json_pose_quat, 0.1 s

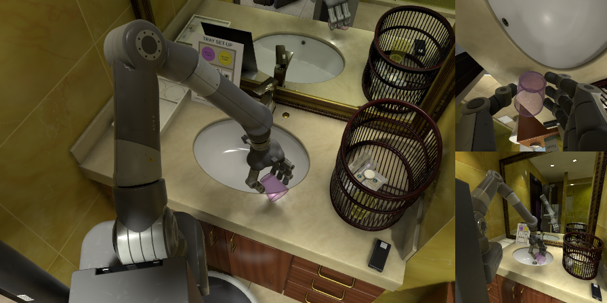R 333 -335 117, -18 -16 -97, 47 -88 5, 52, tips 0 -38 175, 30 34 178, 0 37 178, -30 37 178. Base. Camera -277 -169 1184, 57 -3 -82, -12 -99 -5
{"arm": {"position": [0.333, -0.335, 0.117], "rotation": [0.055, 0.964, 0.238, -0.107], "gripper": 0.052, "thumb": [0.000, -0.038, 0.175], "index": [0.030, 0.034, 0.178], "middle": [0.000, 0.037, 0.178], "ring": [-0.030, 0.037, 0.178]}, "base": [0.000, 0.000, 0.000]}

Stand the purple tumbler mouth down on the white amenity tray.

{"arm": {"position": [0.381, -0.314, 0.128], "rotation": [0.052, 0.976, 0.210, -0.036], "gripper": 0.037, "thumb": [0.000, -0.031, 0.174], "index": [0.030, 0.033, 0.178], "middle": [0.000, 0.032, 0.177], "ring": [-0.030, 0.031, 0.177]}}
